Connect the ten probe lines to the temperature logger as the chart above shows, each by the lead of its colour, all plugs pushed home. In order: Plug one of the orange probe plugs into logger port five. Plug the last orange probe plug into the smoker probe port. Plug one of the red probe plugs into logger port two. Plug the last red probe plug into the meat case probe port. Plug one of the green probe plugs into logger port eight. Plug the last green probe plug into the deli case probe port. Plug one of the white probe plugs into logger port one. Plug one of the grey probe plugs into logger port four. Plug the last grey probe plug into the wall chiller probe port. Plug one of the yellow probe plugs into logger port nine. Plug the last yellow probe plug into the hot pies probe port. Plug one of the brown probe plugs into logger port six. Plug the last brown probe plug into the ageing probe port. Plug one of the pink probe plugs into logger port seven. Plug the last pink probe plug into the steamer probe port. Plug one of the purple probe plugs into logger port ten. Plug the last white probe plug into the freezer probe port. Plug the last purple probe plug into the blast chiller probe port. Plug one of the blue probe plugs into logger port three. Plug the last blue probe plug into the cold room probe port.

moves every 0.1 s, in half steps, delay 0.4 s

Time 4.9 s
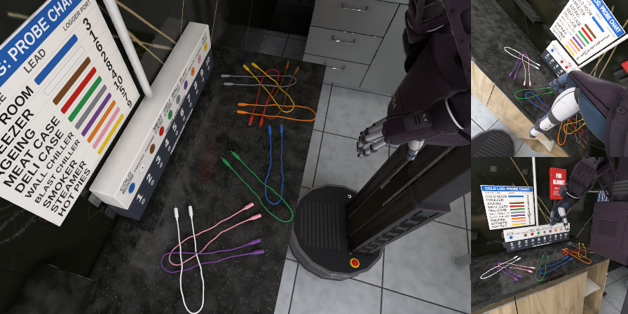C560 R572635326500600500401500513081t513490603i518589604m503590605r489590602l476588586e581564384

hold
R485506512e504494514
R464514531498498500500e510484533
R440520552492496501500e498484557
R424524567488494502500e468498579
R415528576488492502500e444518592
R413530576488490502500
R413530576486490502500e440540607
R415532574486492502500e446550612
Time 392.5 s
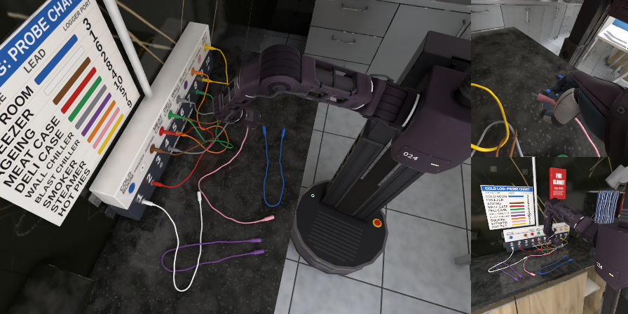C560 R503713410486591540599513504002t516528590i516547592m506538553r491536547l482535543e520618370

R477502516497460504500
R477502516497460504500t500508497i501493496
R475502514497460506500t500507497i501494497
R475502514497460506500
R475500514497460504500
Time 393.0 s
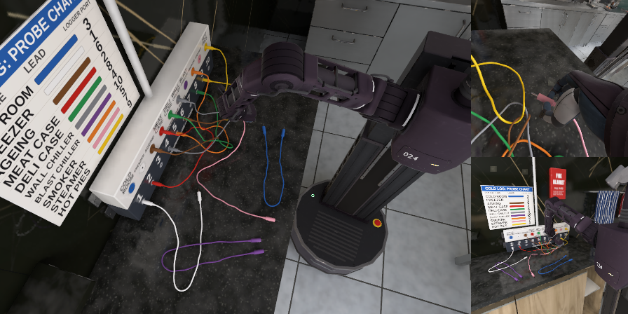C560 R497713415470590531591517538002t516528590i516547592m506538553r491536547l482535543e521616370

R478502512497460504500
R476504512497460504500
R474504512495460503500
R474502512495460503500
R474502512495460503500
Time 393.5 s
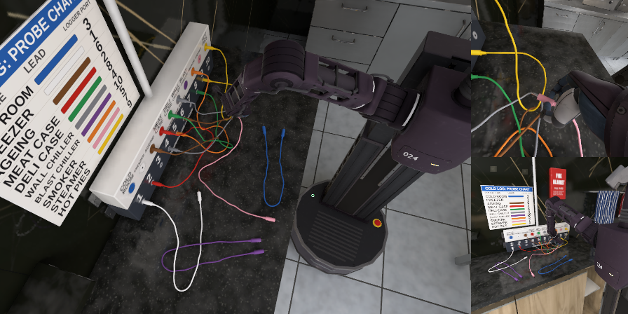C560 R489714419459590515572521566002t515528590i515547592m506538553r491536547l482535543e521616371

R465504514498462502500t501507497i501493496
R454506516498468502500i501494496
R440510520498480502500
R431512522
R437510521t501509496i502492496
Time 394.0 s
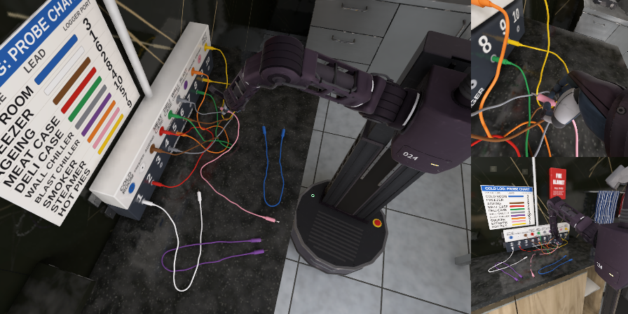C560 R482715421455589496543526586002t515528590i515547592m506538553r491536547l482535543e521616375

R454506516t501510495i502491495
R477502506t501512494i502489494
Rt501513493i501488492
Rt501508496i500492495
Rt502506497i501494497
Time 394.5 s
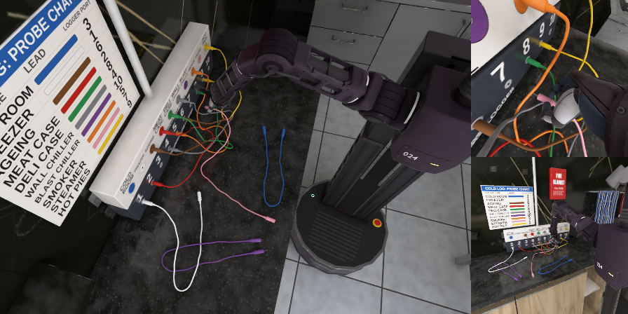C560 R467718426456589488529527592002t516528590i516547591m506538553r491536547l482535543e520622388

hold
hold
Rt500507497
hold
hold
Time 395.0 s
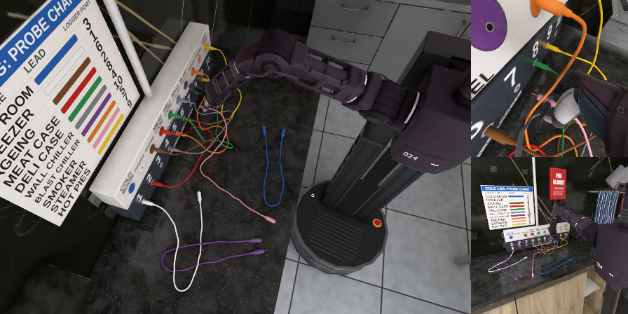C560 R464718427455589488529527592002t516528590i515547591m506538553r491536547l482535543e519624390

R494498501500498500500
R486498501
R481500503498498498500
R484500501
R490498500500498500500
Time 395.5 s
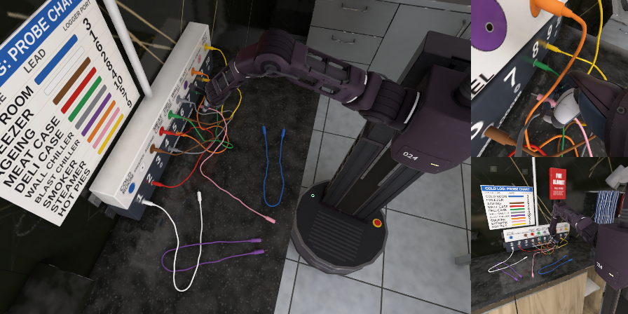C560 R464718427455589488529527592002t516528590i516547591m506538553r491536547l482535543e519624390

hold
hold
hold
hold
R500498498502504502500
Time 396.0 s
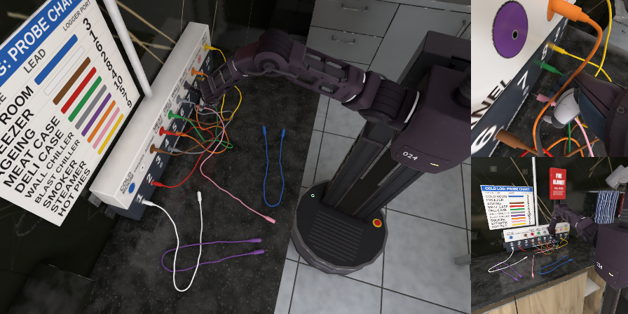C560 R460719428457589487528528592002t516528590i516547591m506538553r491536547l482535543e519627393

R499498496501506504500
R496498497
R494498501
R491498503
R491498503
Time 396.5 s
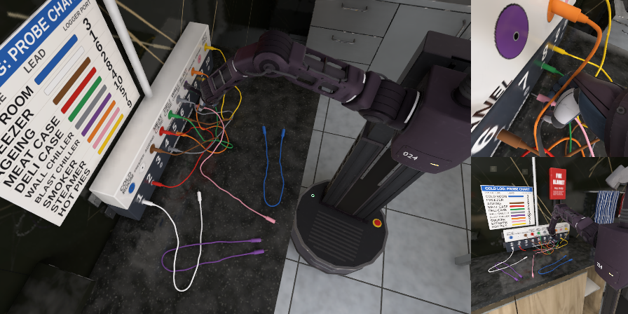C560 R460718428455589488529527592002t516528590i516547591m506538553r491536547l482535543e519627393

R494498501
R496500501
R498500500
hold
Rt500508497i500493497
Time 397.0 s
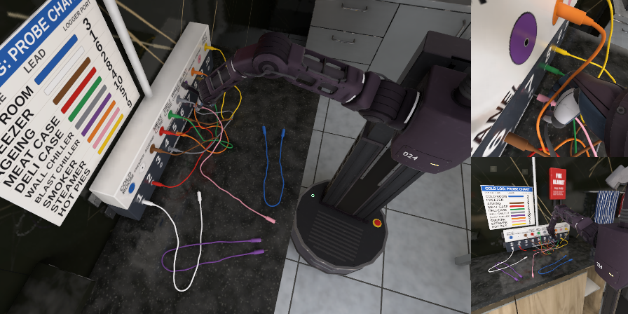C560 R457718428454588488530528591002t515528590i516547591m506538553r491536547l482535543e518628393

Rt500509496i501492496
R500498498t500508496i501493496
Rt501507497i501493497
Rt501509496i501492496
Rt501507497i501493497
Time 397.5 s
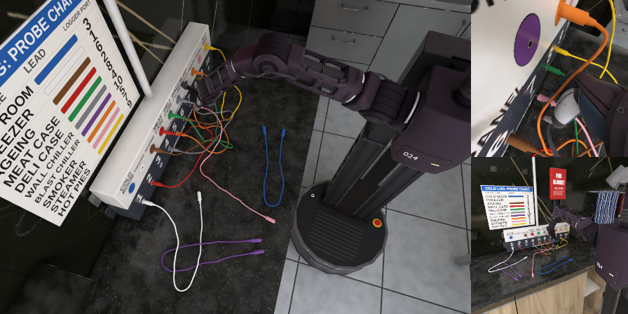C560 R457718428454588488530528591002t515528590i515547592m506538553r491536547l482535543e518629394

hold
Rt501510496i502491495
Rt501511495i502490494
R498500500503504507500
R492498499505510515500t502513494i502488493
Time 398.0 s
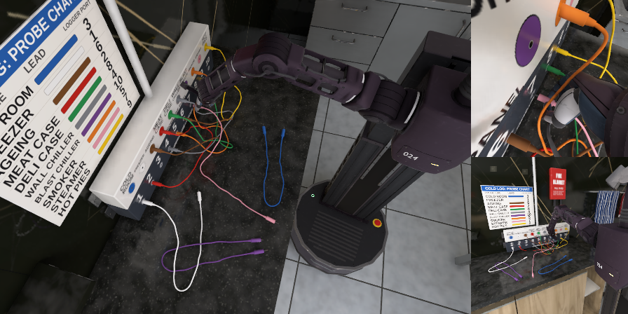C560 R457718428454588488530528591002t515528590i515547592m506538553r491536547l482535543e518629394

R488498498507510518500t502511494i502489494
R486498500505508509500t503513493i503487492
R484498501502506502500t503516491i503485490
R484498501t503517490i503483489
R482498501500502500500t504519488i504482487
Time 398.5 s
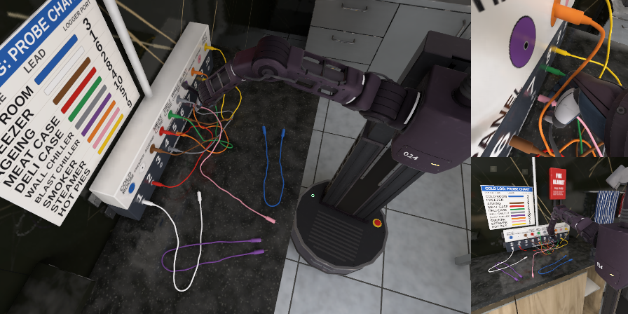C560 R456718429448585492532528591001t514529590i515548592m506538553r491536547l482535543e518629391

R482498501t505521487i505480485
R482498501
hold
hold
hold
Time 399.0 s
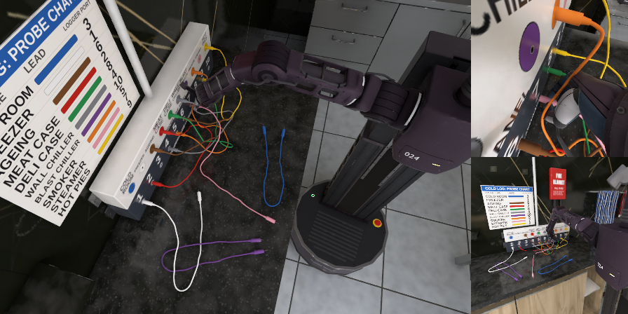C560 R454718429447585496536527589000t511530590i515548592m506538553r491536547l482535543e517632390

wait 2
R494498497t506518489i504482487m500500501r500500501l500500501
R499498496t504508495i502492494m500499504r500499503l501499503
Rt503497501i499505499m500499507r501498507l501498506
R501498496t503492501i499509500m499501506r500499504l500499503
Rt502490501i498510500m499500505l500500502
R507498497t501491501m500500502r500500502l500500501
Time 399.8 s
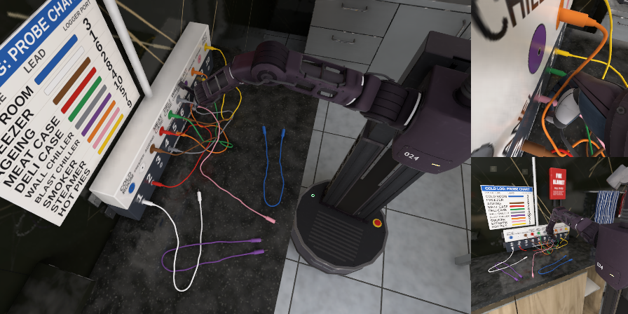C560 R453718429447584496536527589000t511530590i515548592m506538553r491536547l482535543e516632391

R517486497t501494500i500502500m500500502r500500502
R531474495i500499500m500500502l500500501
R557466488t500499500r500500502l500500501
R581466480t499502500l500500501
R599474471t499503500
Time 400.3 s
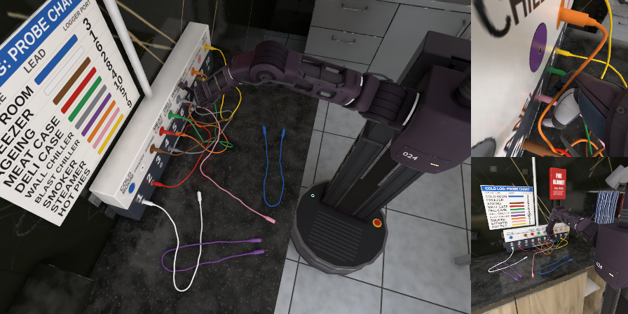C560 R453718429446584495535527590014t514521590i514558591m505537561r491534553l482533548e517631390

R606482466l501500501
R606488464t500502500
R604490464
R595492468
R585494470
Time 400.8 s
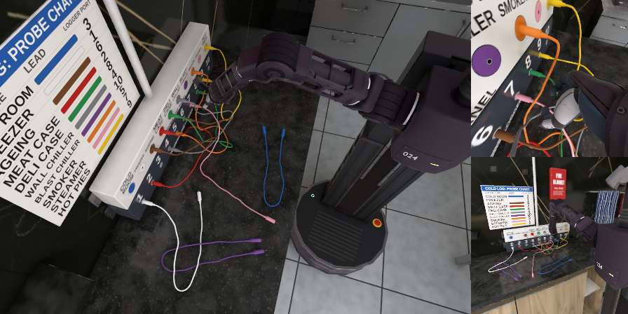C560 R468711426446584495535528590015t514520591i514558591m505537563r492534555l482533549e520618379

R571496476
R556496482
R532498490
hold
hold
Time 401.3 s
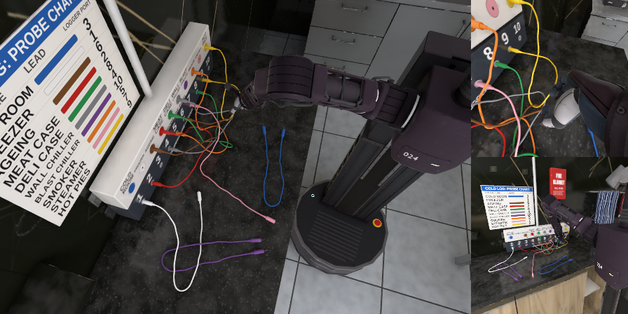C560 R492708418446584496535527590013t514521591i514558591m505537563r492534556l482533550e524614358

hold
hold
hold
R502472498
R502448498
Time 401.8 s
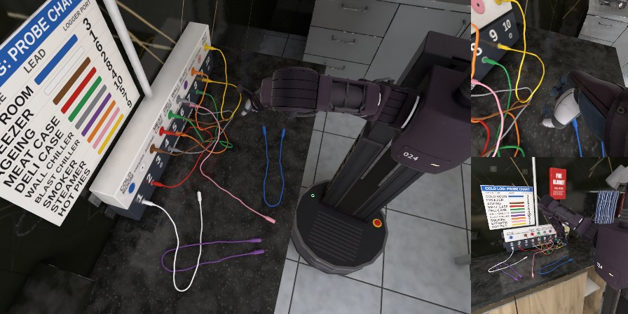C560 R500708415446584495535527590013t514522591i514558591m505537563r492534556l482533550e525615352

R504438499
R504448501
R502468500
hold
hold
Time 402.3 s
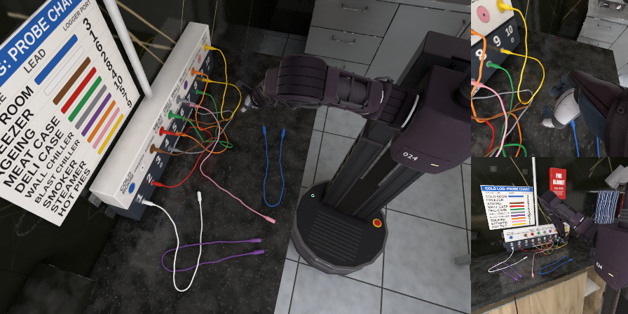C560 R500702415447584495535527590013t514522591i514558591m505537563r492534556l482533550e529609354

hold
hold
B497499500
B487498500
B474496500
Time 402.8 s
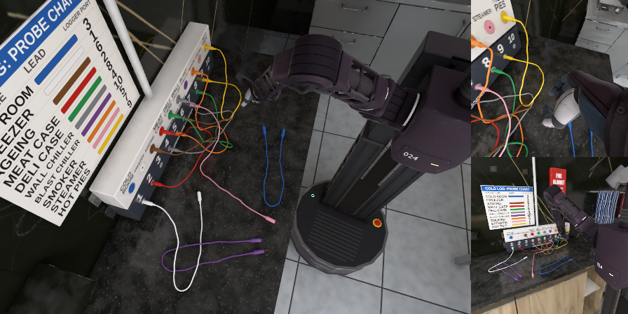C560 R500696415447584495535527590013t514522591i514558591m505537563r492534556l482533550e534602357

B460493500
B450491500
B442489500
B438489500
B440489501
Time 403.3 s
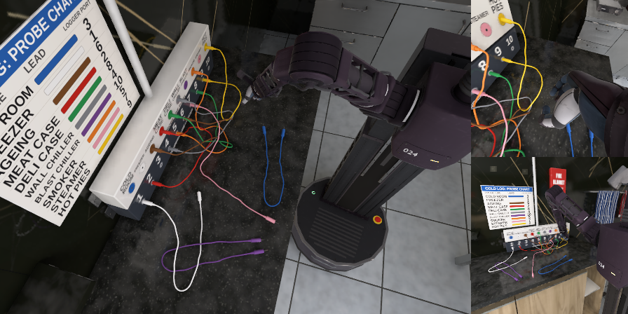C560 R501696421447584496535527590013t514522591i514558591m505537563r492534556l482533550e535602362

B444490501
B452491500
B463494500
B477496500
B490498500
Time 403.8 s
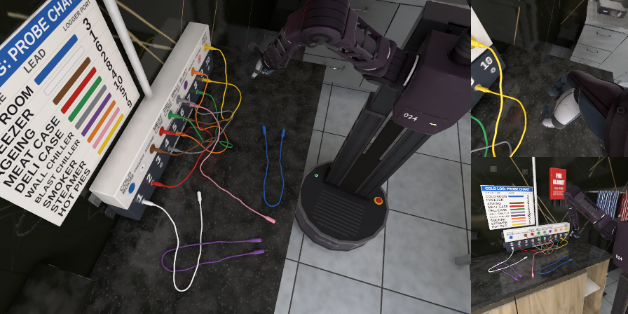C560 R510696451446584495535527590013t514522591i514558591m505537563r492534556l482533550e543602390

hold
hold
hold
hold
hold
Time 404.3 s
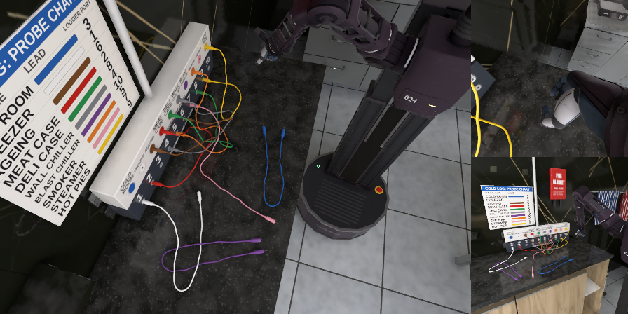C560 R515696464446584495535527590013t514522591i514558591m505537563r492534556l482533550e548602405

hold
hold
R501500492
R499502469500496500500
R496504442500490500500
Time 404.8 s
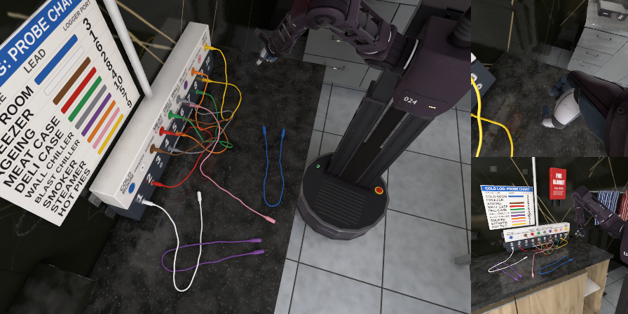C560 R514696464446584495535527590013t514522591i514558591m505537563r492534556l482533550e548602406

R496506430502478498500
R496506432504466499500
R495506438504460499500
R495506440502458498500
R496506440502458498500
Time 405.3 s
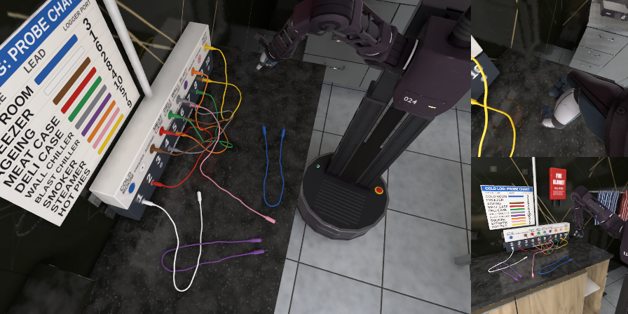C560 R514697456447584493531527591013t514522591i514558591m505537563r492534556l482533550e549602401

R496506440502460498500
R495506438502460498500
R495506438502460500500
R495504440504458501500
R496504440504458501500
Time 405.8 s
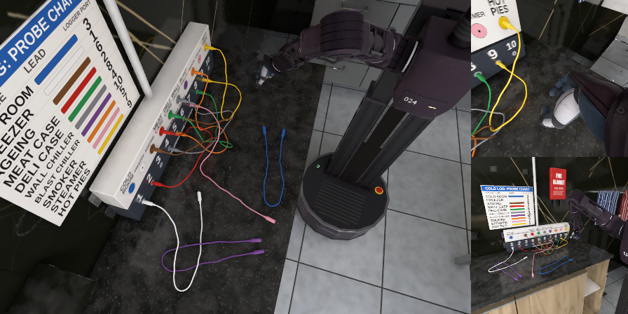C560 R512699440453586479498523597013t514522591i514558591m505537563r492534556l482533550e553608385

R495506440504460501500
R495506440502460500500
R495506440502460500500
R497506438502458502500
R497506438504458503500
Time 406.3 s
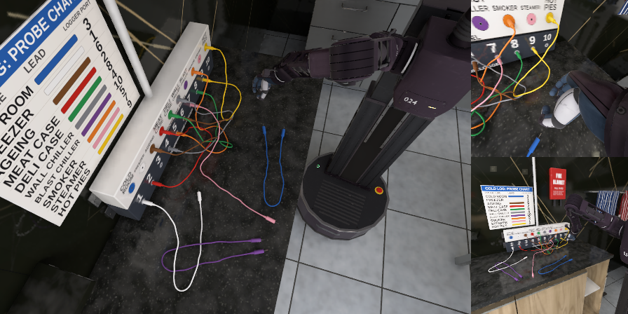C560 R511701424464587466464520591013t514522591i514558591m505537563r492534556l482533550e558615373

R495504440504460503500
R495504440504460503500e513512484
R495504440502460502500
R495506440502460502500
R495506438502458502500
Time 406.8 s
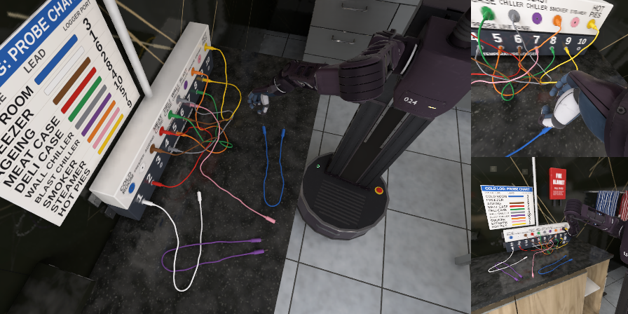C560 R510703408477588458434517573013t514522591i514558591m505537563r492534556l482533550e564621365

R495506438502458502500
R495504438501458504500e502502498
R495504438501460504500e497490508
R495504440501460504500e497494504
R495504440501460504500e498506498
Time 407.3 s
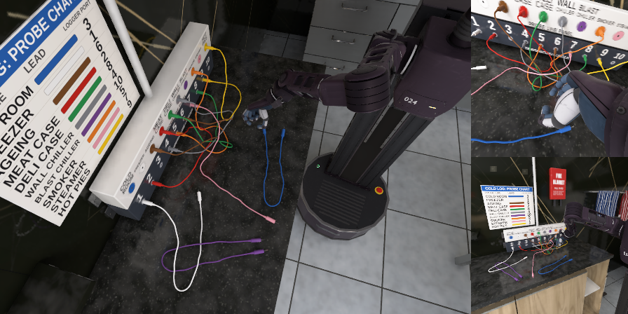C560 R508704393491589454412514546013t514522591i514558591m505537563r492534556l482533550e567625361

R497506438501460504500
R497506438501460504500
R495504438499458504500
R495504438499458504500
R495504440499460504500
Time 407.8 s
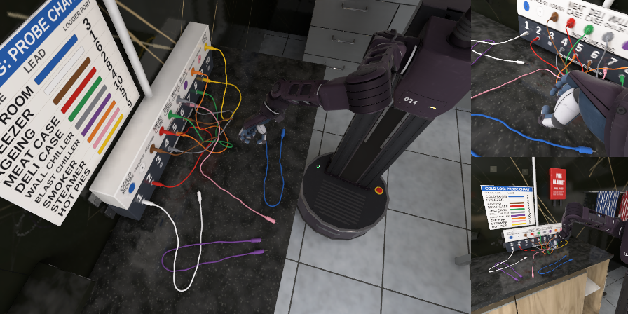C560 R507706377504589455401511512013t514522591i514558591m505537563r492534556l482533550e568625361

R497506438499460504500e489512502
R497506438499460504500
R495504438499460504500
R495504440499460504500
R497504438497460504500
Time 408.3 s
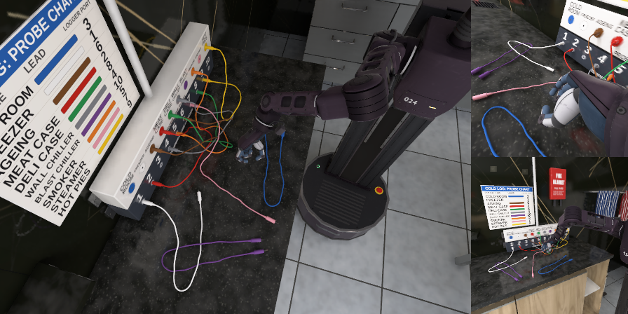C560 R506708361517590459403508476013t514522591i514558591m505537563r492534556l482533550e567629359

R497504438497460504500
R495506438497460504500
R495506440497460504500
R497506438497460504500e476528512
R497506438497462504500e471530515
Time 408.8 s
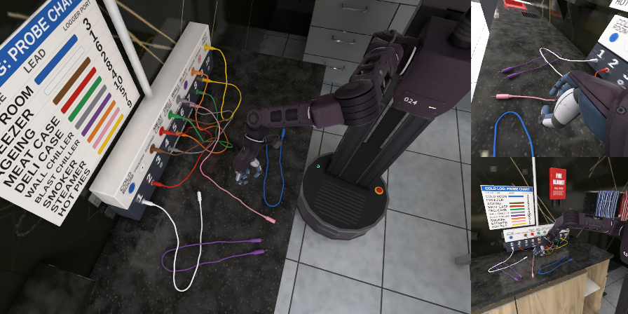C560 R504709345528590467418505443013t514522591i514558591m505537563r492534556l482533550e565634359

R496508440495466503500
R496510440495470503500
R497518449498482502500
R500524457
R502518476
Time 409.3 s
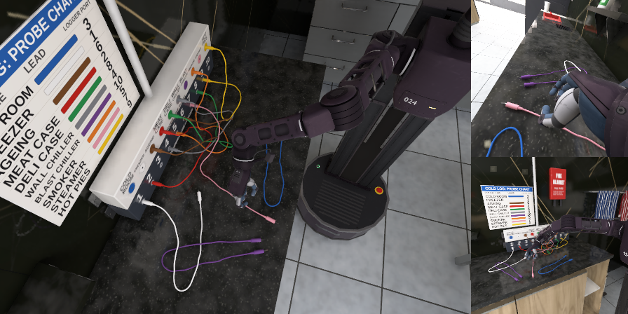C560 R503711330536591477442502418013t514522591i514558591m505537563r492534556l482533550e559641362

R504506491498500502500
hold
hold
R502498502
hold
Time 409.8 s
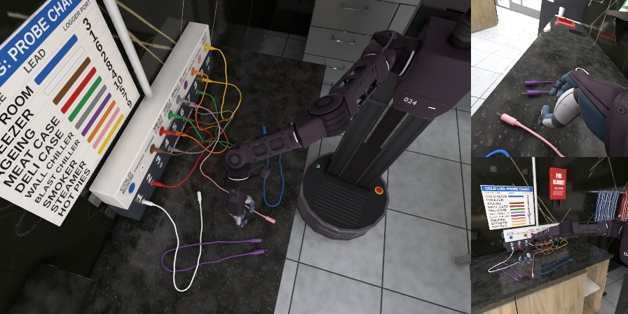C560 R502716319538591480452501412013t514522591i514558591m505537563r492534556l482533550e554651364

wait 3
R530506505502502498500
R559516511505502497500
R579528512507502497500
R577538512509502497500e546492468
R555550510e526510482
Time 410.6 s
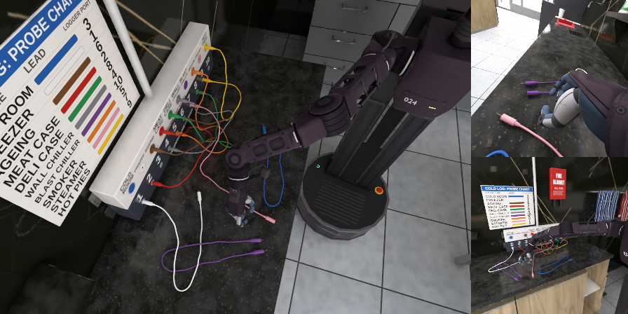C560 R502716320537591480452500412013t514522591i514558591m505537563r492534556l482533550e554651364

R529554507
R509548504
R504532501
R504516501
R504502501500500500500
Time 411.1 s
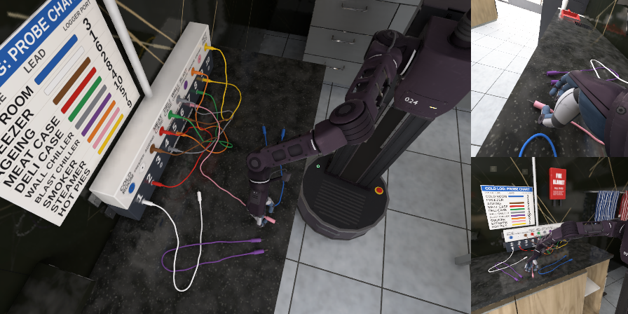C560 R518726322539591484450506413013t514522591i514558591m505537563r492534556l482533550e565649356

Ri500500501
R502500500
hold
hold
hold
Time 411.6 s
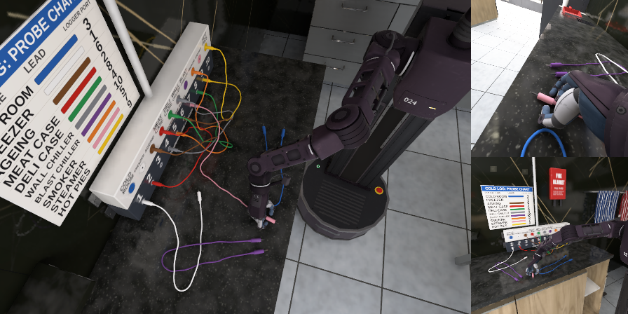C560 R519731322539591484451506413013t514522591i514557591m505537563r492534556l482533550e565654357

Rt500505500i500496501
hold
Ri500495500
Ri500495500
Rt500501500i500495500
Rt500497500i500499500
Rt501505497i501494497m500500499r500500499l500500499
Rt502514492i503486492m500500497r500500497l500500498
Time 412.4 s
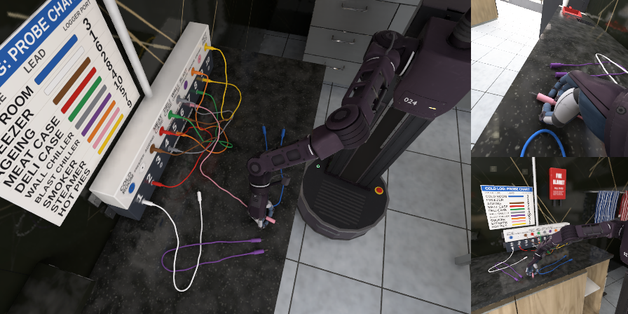C560 R518731322539591484451506413006t514526591i515553592m505537563r492534556l482533550e565654357

Rt503522487i504481486
Rt502516492i503486491m500500497l500500498
Rt501511495i502490494m500500497r500500498l501500498
Rt501506497i501493497r500500498
Rt501505498i501494497m500500497r500500498l500500498
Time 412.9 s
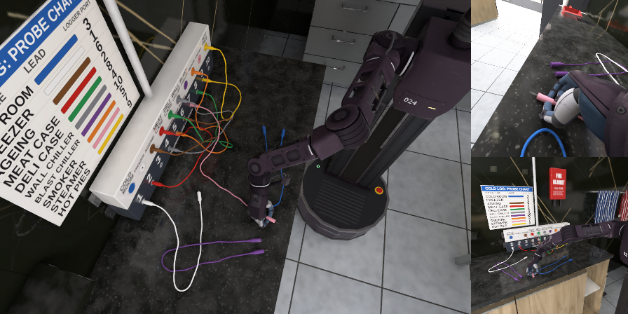C560 R518732322539591484451506413001t515529589i516548590m505537561r492534554l482533548e565654357

Rt501504498i500495497r500500498l500500498
Rm500500498r500500498
R502496500t501504498i501496498m500500498r500500498l500501498
R502476502m500500498r500501498
R501450504500502500500t501506498i501494498m500501498
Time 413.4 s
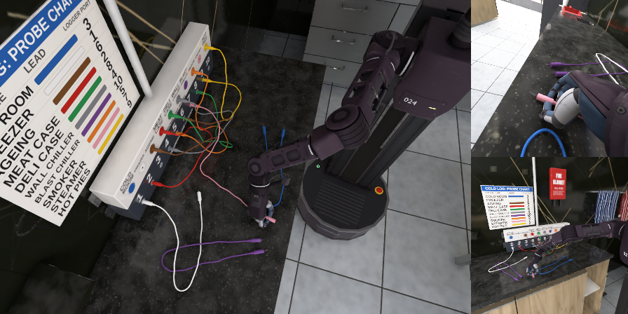C560 R518732322539591484451506413001t515529590i516548591m505537556r492534551l482533546e565654357

R499430516502510500500r500501499l500501499e507440497
R498424532502520498500e505416505
R496434546503530496500t501507497i501494497r500501499e506416509
R492452554505536497500t501509496i502492496e499426516
R490466557507538497500t501510496i502491495e501442514
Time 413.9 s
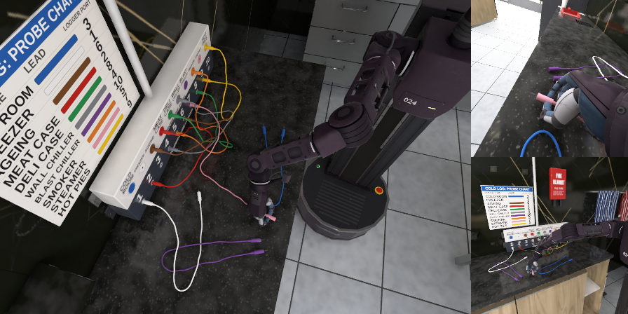C560 R518726323539591484449506414002t515528590i516547591m505537553r492535548l482534543e566651356

R491472559505538497500t501511495i501490494
R491476561505540497500t501510495
R491480563505540497500t502508496i498492495
R491482563505540495500t503506497i497495497
R490484565503540494500
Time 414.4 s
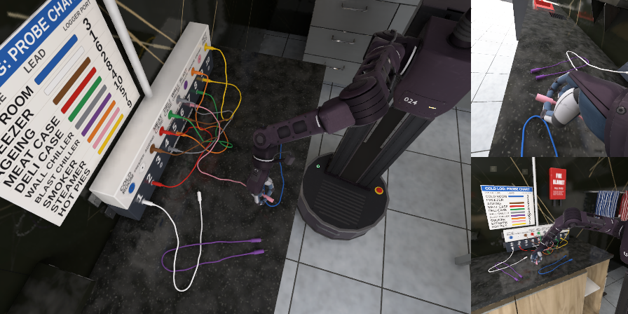C560 R516713335535590476427510432002t514528590i519547591m505538553r492536547l482535543e567632358

R490484565503540494500i500495497
R490484565503540496500e498474514
R491482563503540496500t501507497i500494497
R491484563503540494500t501506497
R491484563503540494500
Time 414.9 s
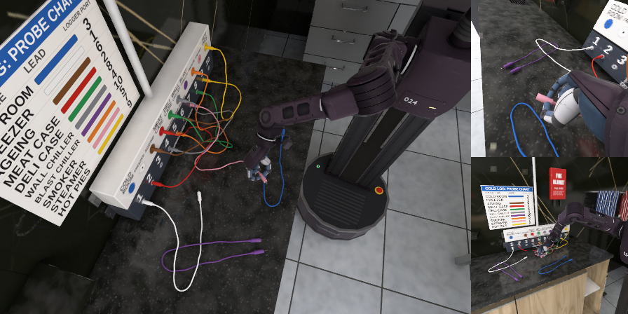C560 R512708351529590467409515462002t515528590i517547591m505538553r492536547l482535543e569625360

R491484563501540494500
R491484563501540494500
R490484565501540494500
R491484563501540496500
R491484563499542496500e488476524
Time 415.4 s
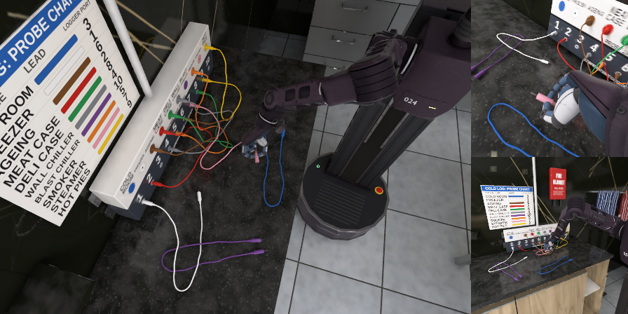C560 R509704366519589460402520496002t515528590i515547591m505538553r492536547l482535543e569619363

R491484561499540496500
R491484563499540494500
R491484563499540494500
R491482563499540496500
R493484564499540496500
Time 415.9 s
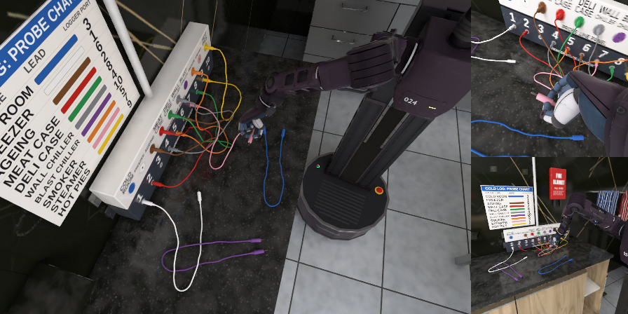C560 R505700382508588454408524531002t515528590i515547591m505538553r492536547l482535543e566614368

R493484564499540496500
R491484563497540495500
R489482563496540497500e482474545
R491484561496540497500e484478544
R491484561496540497500e485492526
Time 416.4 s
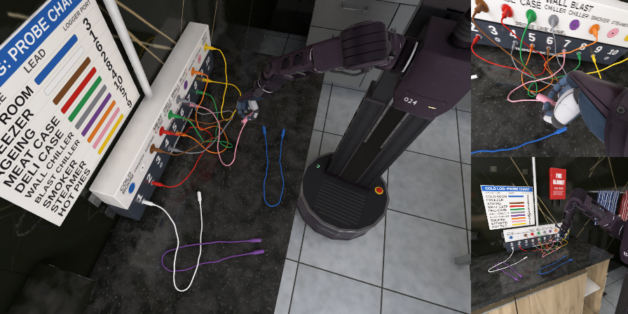C560 R502696398496588452426529560002t515528590i515547591m505538553r492536547l482535543e563608375

R491484561497540495500e486504512
R489484561496540497500
R491484561496542497500
R491484561496542497500
R491484563496542499500
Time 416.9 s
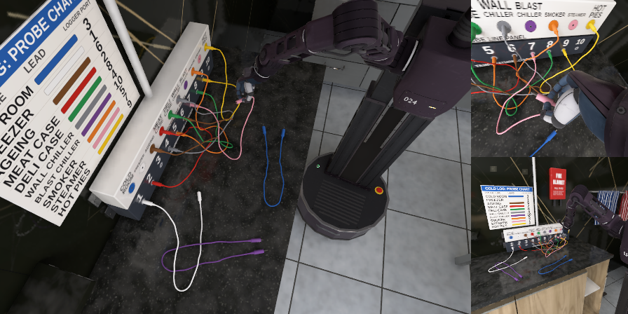C560 R498692415481586453452534581002t515528590i515547591m505538553r492536547l482535543e559603385

R489486561496540499500
R487486561494540499500t501508497i502492496
R487486561494540499500t500507497i501493496
R485488562496542501500t501508497i501492496
R479492561496540501500t501510496i501491495
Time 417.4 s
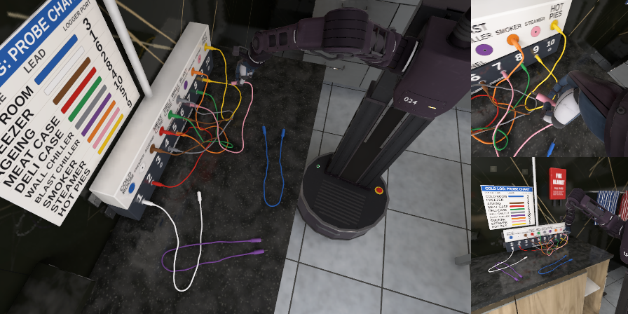C560 R495689431467585459484538591002t515528590i515547591m505538553r492536547l482535543e554607385

R471498562496538501500t502511495i502490494e459534533
R460504562496532501500t502512494i503488492
R449514556498520502500t502513493i503487491
R443522545
R448524529
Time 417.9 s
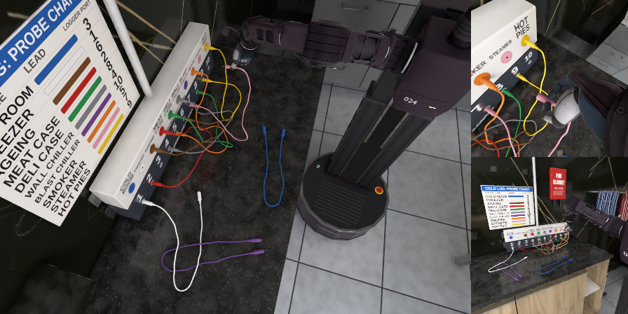C560 R489686447455584469517542589001t515529590i515547591m505538553r492536547l482535543e546615388

R460522517
R479512506
Rt501511495i502489493
Rt501507497i502493495r499501499
Rt501505498i501494496
